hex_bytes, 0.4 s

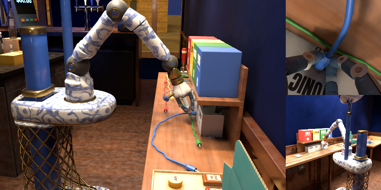R 229 455 1236, 41 91 -3, 4 1 100, 9, tips 0 -28 145, 3 0 147, -6 0 149. Base. Camera 503, 0 29 96, 100 -1 0

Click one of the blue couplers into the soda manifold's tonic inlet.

7C580681F7F77EF7F1B56800800800800800800800800800800800800
